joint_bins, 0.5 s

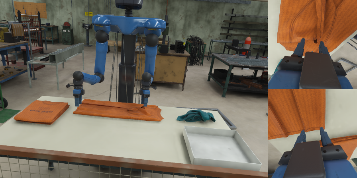R joints 17 3 111 1 -110 -106, 441 -318 67, 7 0 -100, 100 0 7, 52. L joints -5 -15 130 0 -109 -66, 349 195 72, 11 0 -99, -93 -34 -10, 52. Torso joints 690. Base. Camera 1822 178 736, -94 -5 -35, -7 100 6

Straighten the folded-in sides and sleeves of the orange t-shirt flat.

128 128 128 128 128 128 141 124 125 112 128 140 132 113 128 128 128 128
